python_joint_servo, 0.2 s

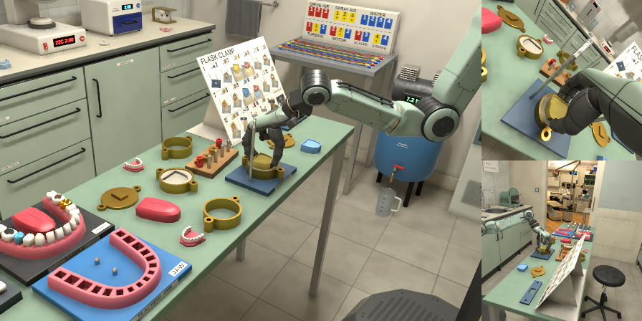R joints -50 13 97 -25 -82 33, 497 382 915, 2 -8 -100, 98 22 0, 50, tips 19 19 149, 31 88 150, 9 88 150, -13 52 67. Torso joints 739. Base. Camera -175 1236 1489, 58 -66 -48, -73 -69 6
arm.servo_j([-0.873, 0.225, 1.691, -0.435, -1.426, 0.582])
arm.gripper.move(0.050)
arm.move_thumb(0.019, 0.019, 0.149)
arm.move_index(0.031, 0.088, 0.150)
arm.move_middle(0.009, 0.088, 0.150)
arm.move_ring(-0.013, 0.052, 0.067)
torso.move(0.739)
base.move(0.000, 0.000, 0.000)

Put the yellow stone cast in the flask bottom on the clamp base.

arm.servo_j([-0.872, 0.223, 1.686, -0.435, -1.417, 0.585])
arm.gripper.move(0.035)
arm.move_thumb(0.021, 0.040, 0.146)
arm.move_index(0.030, 0.079, 0.149)
arm.move_middle(0.008, 0.076, 0.147)
